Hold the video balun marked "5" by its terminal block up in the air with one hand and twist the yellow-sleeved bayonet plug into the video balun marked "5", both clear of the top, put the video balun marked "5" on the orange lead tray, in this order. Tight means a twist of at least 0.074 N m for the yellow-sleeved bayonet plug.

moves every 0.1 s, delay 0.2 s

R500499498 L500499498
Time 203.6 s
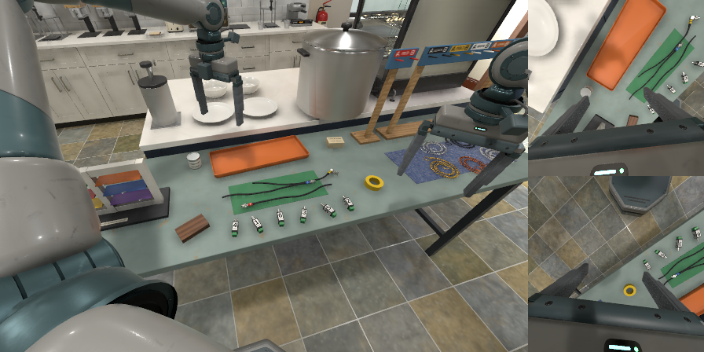C545 R603591340500600500413500550128e642548268 L469584403500600500587500450128e410495345

hold
L499498499
L498497499
L496495498501500500500
L494494498
L492493497501500499500
L490492497e494498495
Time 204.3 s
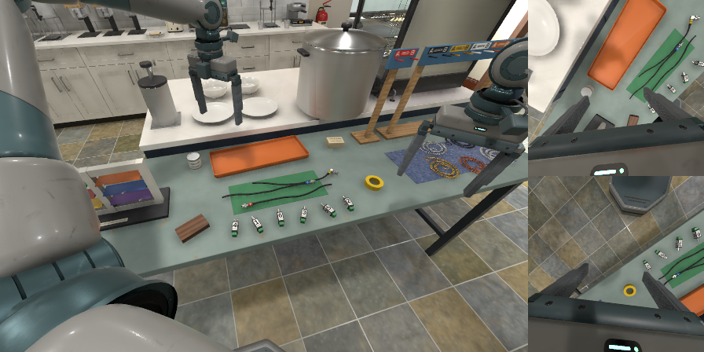C545 R603591340500600500413500550128e642548268 L468583403500600500587500450128e409495344

L488491497501501499500e492498494
L486489497501501499500e491497493
L485488496502501499500e488498491
L483488495e487499490
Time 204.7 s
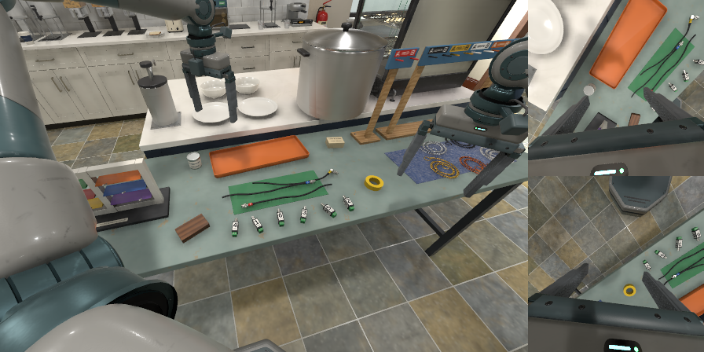C545 R603591340500600500413500550128e642548268 L464581403502600501586499449128e406494342

L482488495501501498500e485500489
L481488494501501498500e484500489
L480488493501501497500e482500487
L480489492502501498500e481502486
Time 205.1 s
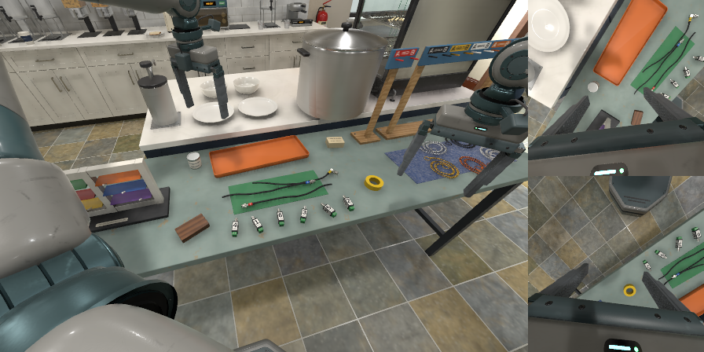C545 R603591340500600500413500550128e642548268 L458577402504600503586498448128e400494338

L480489491502502497500e480503486
L479489490502502497500e479505485
R501499499 L479490490501503497500e479506485
L480491488501503496500e478508485
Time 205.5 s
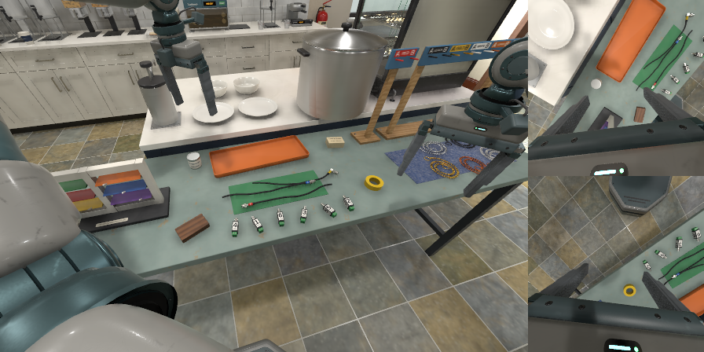C545 R603591340500600500413500550128e642549268 L451574400508600505585496447128e392494332

L481492488501504496500e478510485
L482494487501504495500e477511484
L483496486501505495500e478514485
L485496485502505495500e478516485
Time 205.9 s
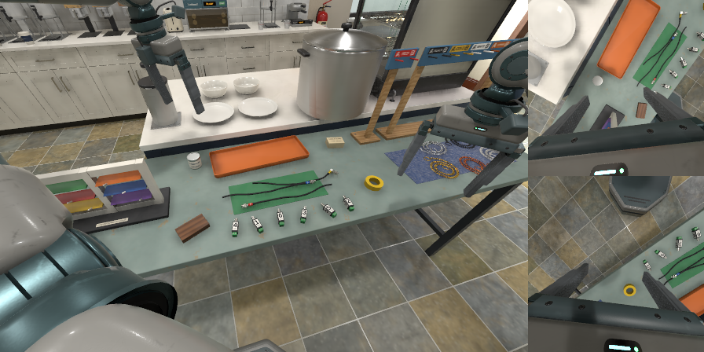C545 R603591340500600500413500550128e642548268 L444571396513599506582493443128e383497326

L488498485502506495500e479518486
L491499484502506495500e479520487
L493500484501507494500e481521489
L496501484501508494500e481524490
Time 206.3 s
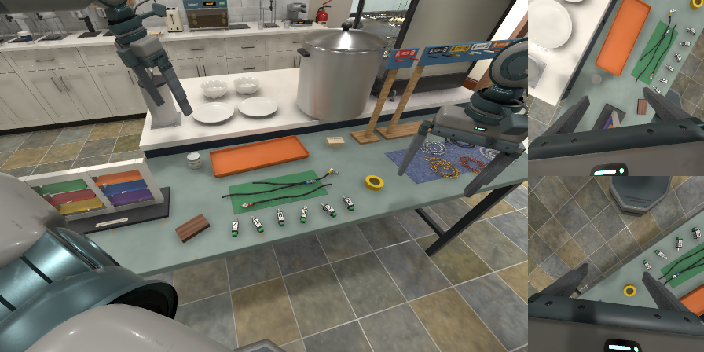C545 R603591340500600500413500550128e642548268 L438570392520598508577489438128e374503319

L499503484502509493500e483526492
L502503484502510493500e485527494
L505503484502511493500e486530496
L508503485503512493500e489530499
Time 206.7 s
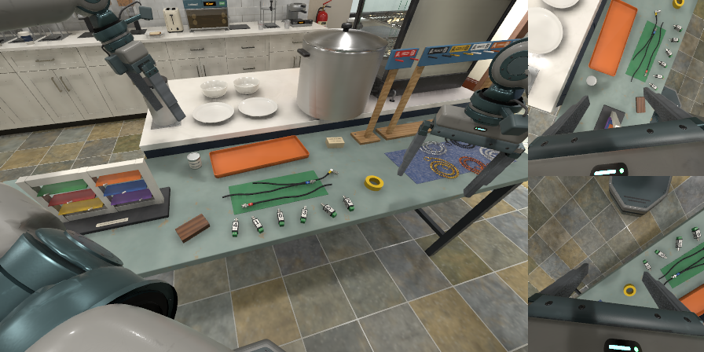C545 R603591340500600500413500550128e642549268 L437571387529595507570484430128e366513315

L512503485503512493500e491530501
L515503485504513494500e493530503
L518502485504514494500e495532506
L521501485505515494500e497534509
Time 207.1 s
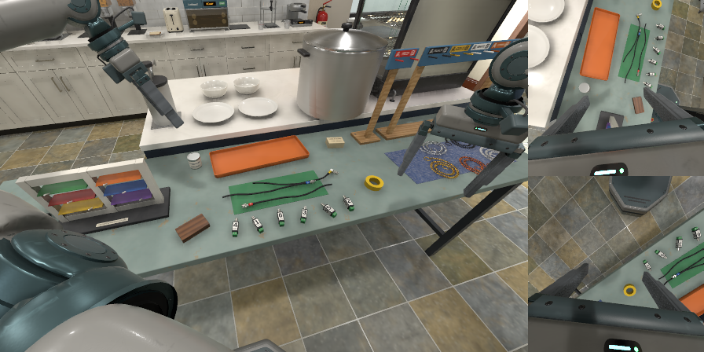C545 R603591340500600500413500550128e642549268 L441573381540592506555481419128e361525313

L523500486505515493500e500534512
L525499486506516494500e502533514
L527497486506517494500e505532517
L529495485507517495500e507530519
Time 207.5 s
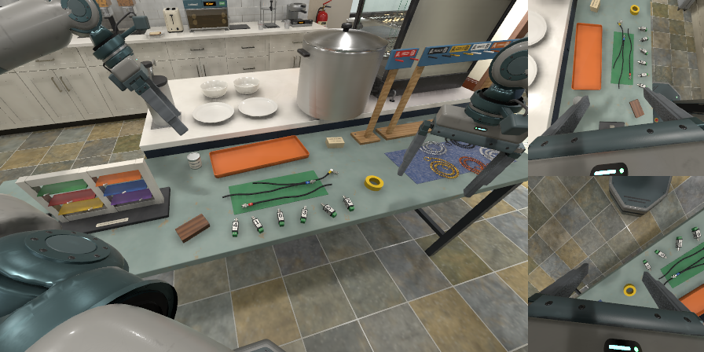C545 R603591340500600500413500550128e642549268 L449573377547588503538483409128e360536315

L531494485507517495500e510528521
L531493485508518496500e512524522
L532491485508518496500e514522523
Re498500501 L531489485509518496500e515517523
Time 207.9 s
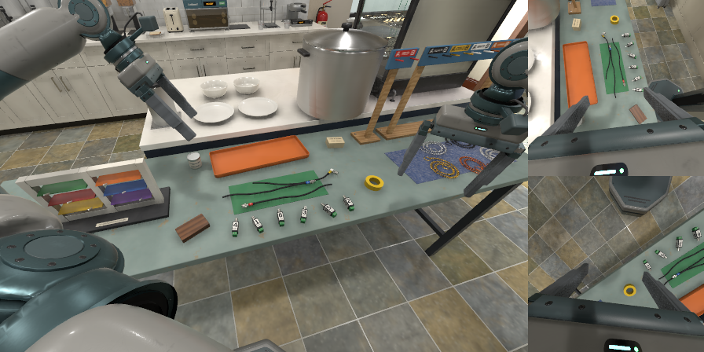C545 R603591340500600500413500550128e642548268 L458572373552585501520489403128e361543319

L531488484509518497500
L530487484510518497500
L530487483510518498500
L529486483511518499500
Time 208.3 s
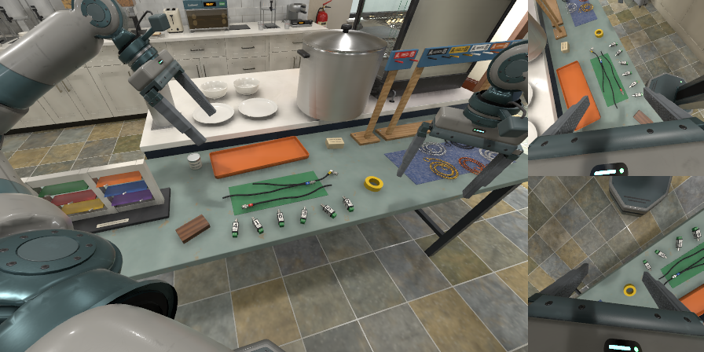C545 R603592340500600500413500550128e642549269 L469570368556583498497499400128e366551327

L528485483511518499500e520499524
L527485483511517500500
L525484482512517500500
L524483481512517500500
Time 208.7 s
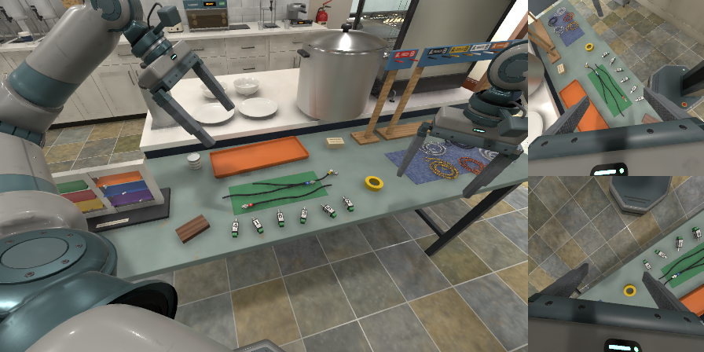C545 R603592340500600500413500550128e642549268 L478565362556583496476512404128e375556337

L522485483511516501500
L520486484511515501500
L519486484511514501500
L517487484511513502500
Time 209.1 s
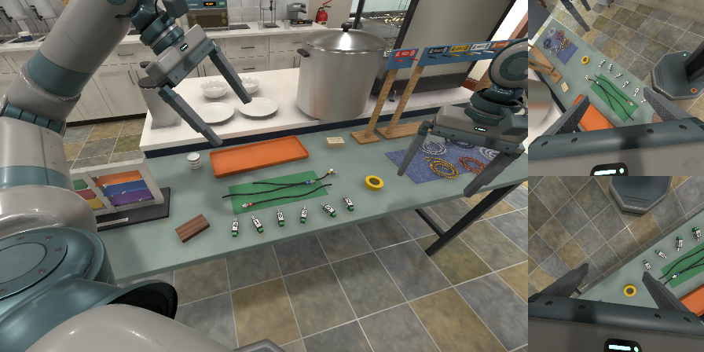C545 R603591340500600500413500550128e642549269 L487559357554584497457525414128e383554345

L515487484511513502500
Re499502501 L514487485511512503500e493451493
L512488486510511503500e488446489
L510488487510511503500e489449489
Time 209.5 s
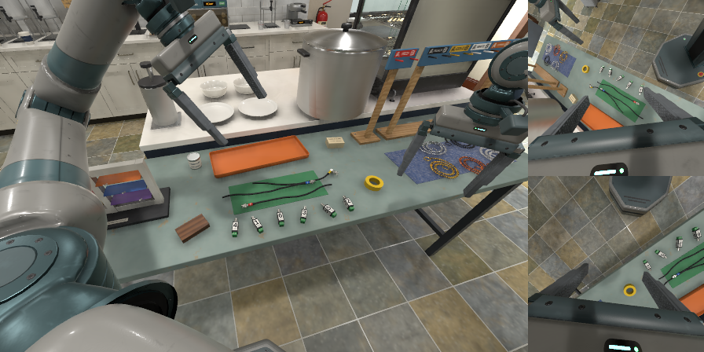C545 R603591340500600500413500550128e642549268 L493555352552585500443535426128e393553352

L509488486511511502500e499463495
L509489487510510502500e506476501
L508491490508508502500e510484504
L507492491507507502500e510486504
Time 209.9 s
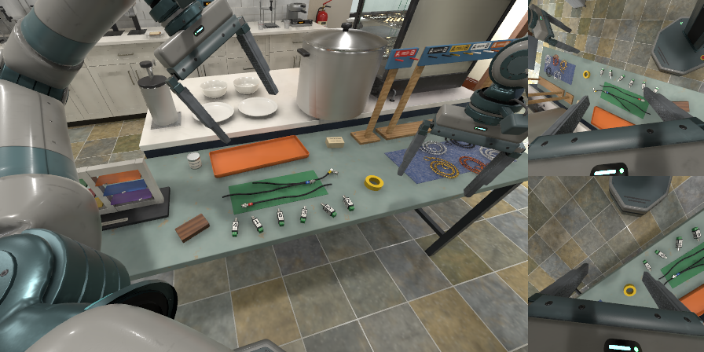C545 R603591340500600500413500550128e642549269 L496551348549587504432541439128e391538351

L505493492507506502500e509487503
L504494492506506502500e507488502
L504494492506505502500
L504495493505504502500
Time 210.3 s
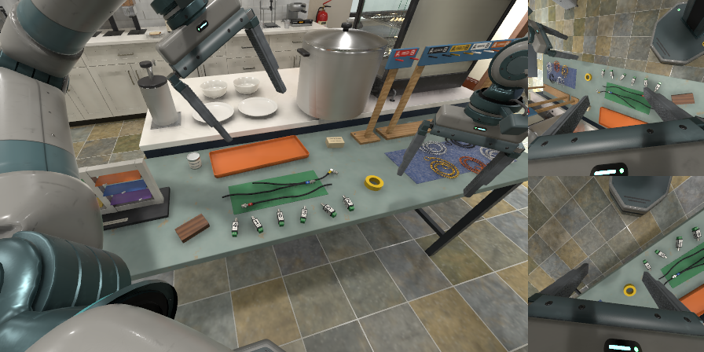C545 R603591340500600500413500550128e642549269 L498549345547588508426544449128e394532352

L503496494504503502500
L502496496503503501500e505494501
L501496496502502501500e504495501
Le502496500
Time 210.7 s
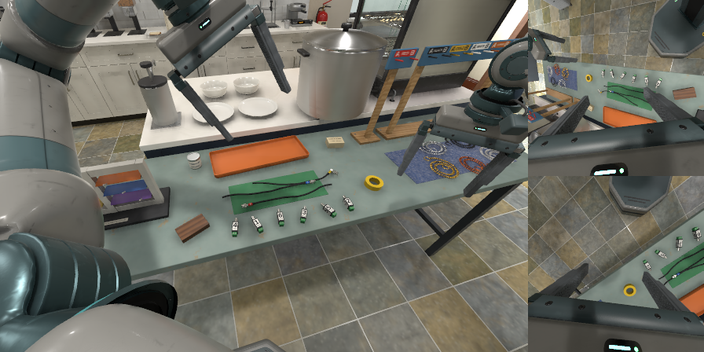C545 R603591340500600500413500550128e642549269 L499548343546588511423545455128e396529353

L501498497501501500500
L501499498
hold
hold
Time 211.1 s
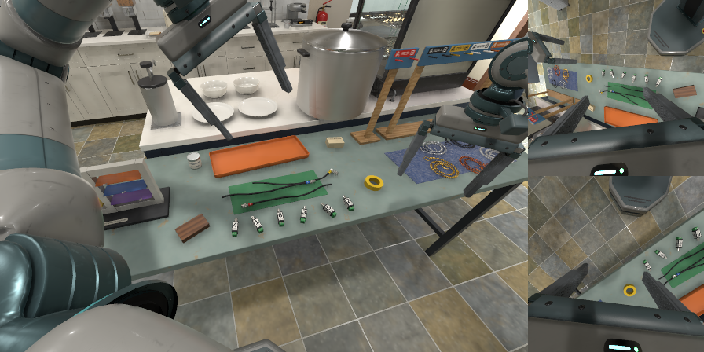C545 R603591340500600500413500550128e642549269 L500547343545588511422546457128e397527352

hold
hold
L500498498
L501498497
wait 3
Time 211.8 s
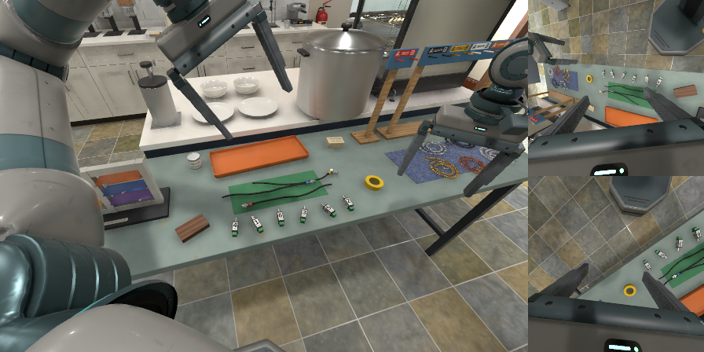C545 R603591340500600500413500550128e642549269 L500547342546588511422546458128e397527352

R499498500e499496501 L501501499500500501500
R492490507501504504500e497485503 L508509501499499502500
R484480516502508508481e493472507 L518520503499499503488
R474467529503516515500e488463511 L530534507498498505500
R466457538503522521466e484470515 L538544509497497507475
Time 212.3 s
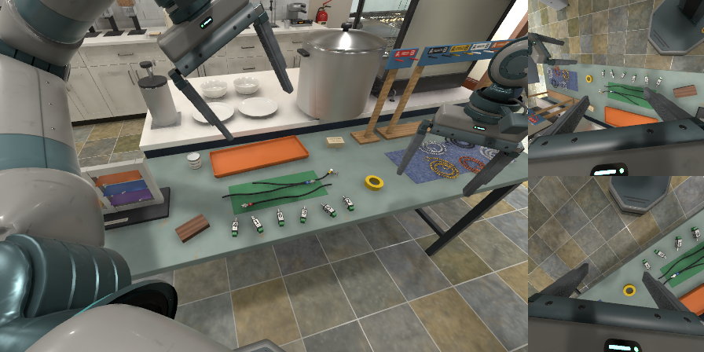C545 R602590341499600500414499551128e642547269 L501548343545589511421545457128e398527353

R462451543502528527500 L543551510497497508500
R460450543500530531482 L544553510497496509487
R461450541498530533500 L543553511497496510500
R462451540495529534482 L542553510497496510487
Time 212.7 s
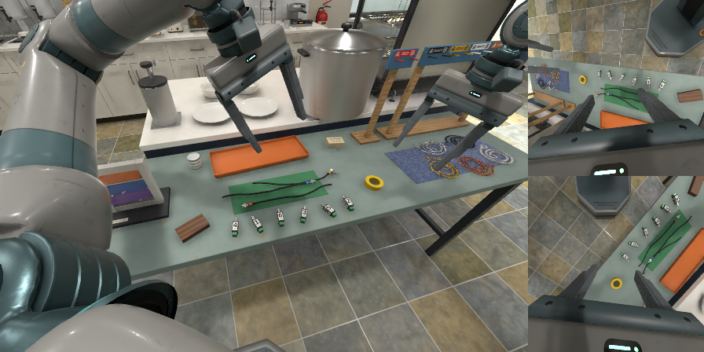C545 R591577353477597505431480570089e637536274 L513562346537592509420537453103e411529360

R463451539492528534500 L541554510497496510500e557517516
R463451539490526535478 L540555510497496510486
R463450539488524536500 L539556510497495510500
R464450539486522536500 L538557509497495510486
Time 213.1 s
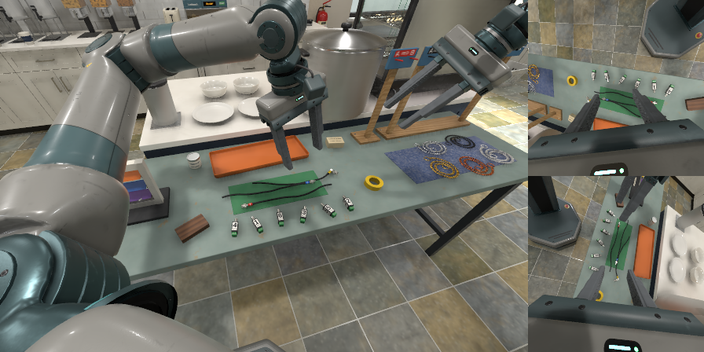C545 R576558370440579515478465591038e628537282 L529584350523597505418523448064e436536369

R468454536486517532500 L536558509498496510500
R472459531488513526500 L534558509498496510489
R478469523493508517500 L532560509498496509500e550529500
R484478515497505509500 L529560507498496508500e545529497
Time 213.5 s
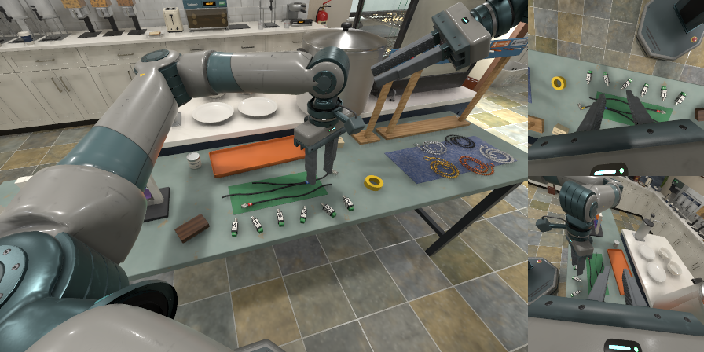C545 R565543382420555521510478597031e620537288 L541602354511599502419511443049e451543370

R491487507499502504500e484493509 L523556505499497506500
R496494502 L517548504
L510535503
L504527500
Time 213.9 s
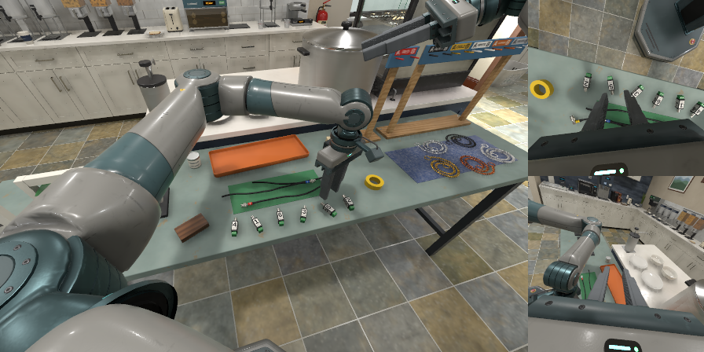C545 R559533389413544524520487597031e612534293 L551622356500600499420500439038e467552369

L502515500
hold
hold
hold
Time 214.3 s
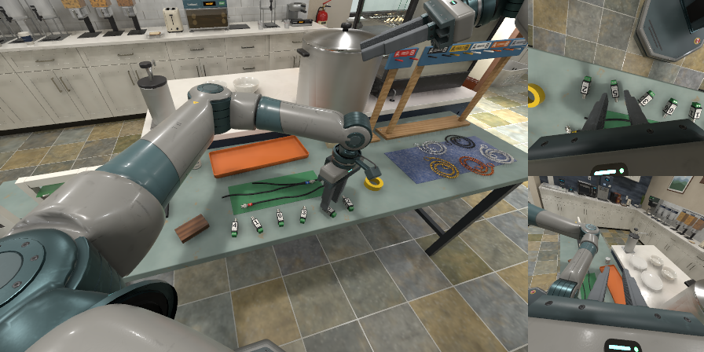C545 R559534390413544524520487597031e612535294 L554634357499600499421499439038e470559369

L499499499
hold
R499499497 L499499500
R499499496 L499499500
hold
L499499499
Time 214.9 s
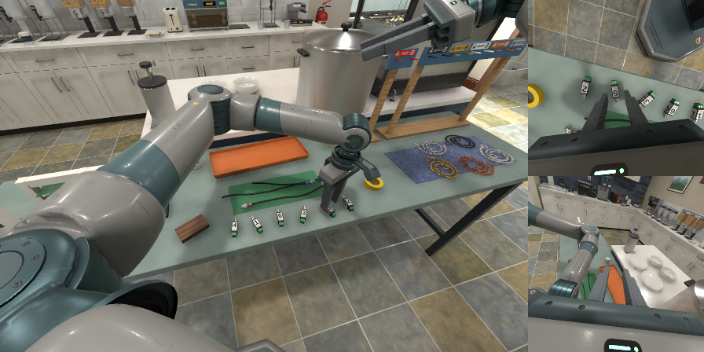C545 R559534390413544524520487597031e612535294 L554635357500600500421500439038e470559369

hold
hold
L500506499
L501513499500501500496
L501518498
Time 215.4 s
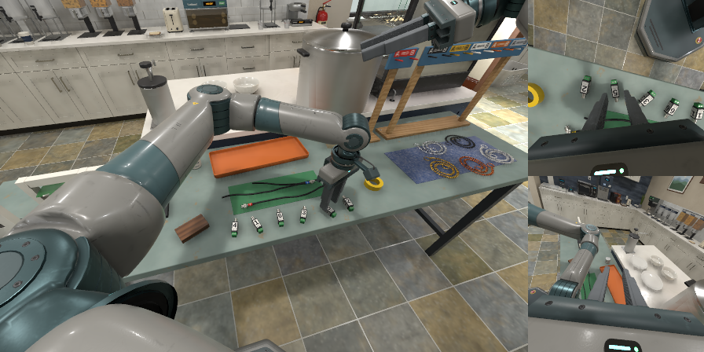C545 R559534389413544524520487597031e613535293 L554635357500600500421500439038e470559369

L501518498
L500514499
L500511499
L500506499
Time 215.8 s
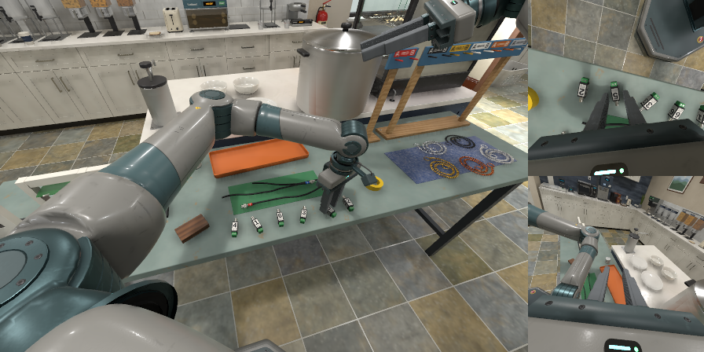C545 R559534389413544524520487597031e613535293 L554640357500600500420499440034e471562368

L500503499
hold
L500501499501500500466
hold
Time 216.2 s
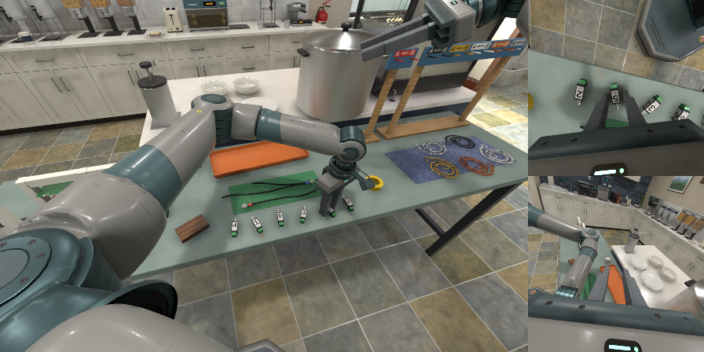C545 R559534389413544524520487597031e613535293 L554643357500600500420500440034e471564368

hold
hold
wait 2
L499487500500501500500
L499472501
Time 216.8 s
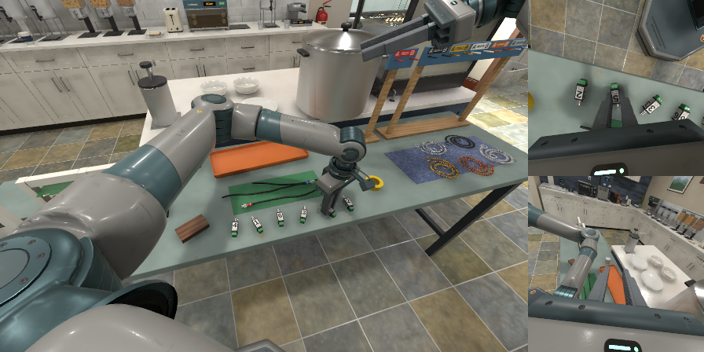C545 R559534389413544524520487597031e613535293 L554644357500600500420500440017e471564368

L498451504500500499500
L495437506500498498500
L493429511500495497500
L491428514499493496500
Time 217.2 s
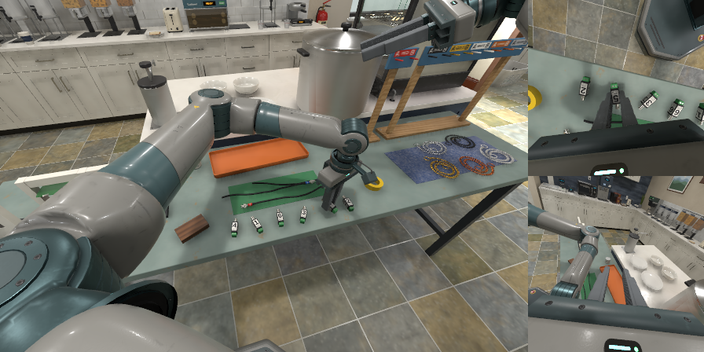C545 R558534389413544524520487597031e612535293 L554633358501600500420501440017e468557369

L489430518499490494500e478465502
R500499499 L489431521499489493500
L488432524499488492500
L487433526499487491500
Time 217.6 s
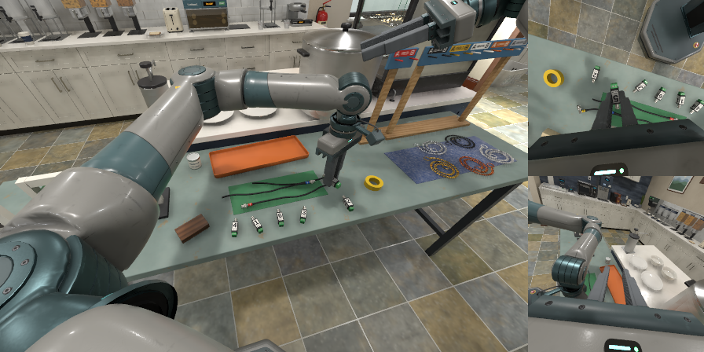C545 R559534389413544524520487597031e613535293 L551611363505600500425504434017e463547370

L486434529498485490500
L486434531498484489500e473477497
L487435532497483488500e475477496
L489435533497483488500
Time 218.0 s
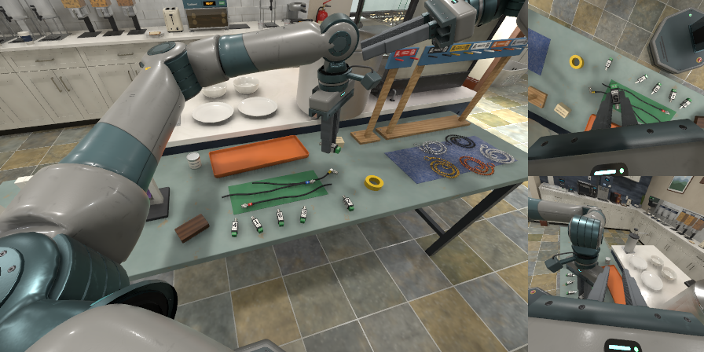C545 R559533389413544524520487597031e612535293 L547587373516599500437511423017e452537370

L491435533495482487500
L495436533495481486500
R499500498 L501442528494482487500
R498500499 L508451521495485488500e503485497
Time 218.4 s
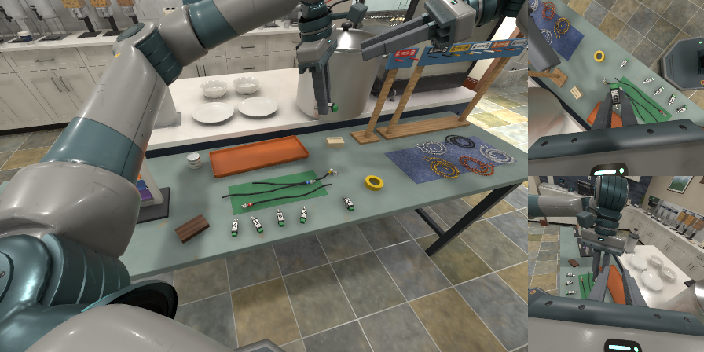C545 R559533389413544524520487597031e612535293 L543564385531595501457515411017e444529368

R496501499 L513463511497490492500
R496502500 L515476503499494495500
L512487498
hold
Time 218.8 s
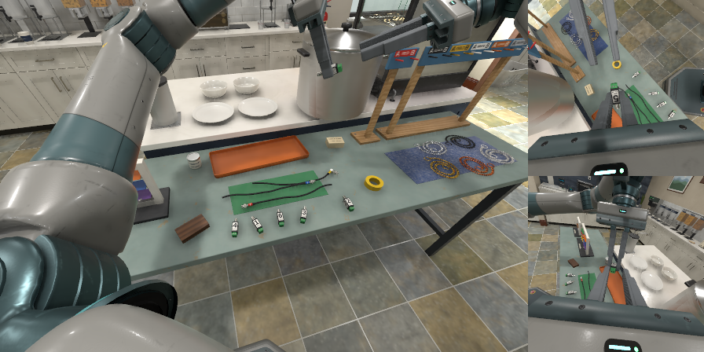C545 R558534390413544524520487597031e612535293 L544546393544590501477513404017e443524367

hold
hold
hold
hold
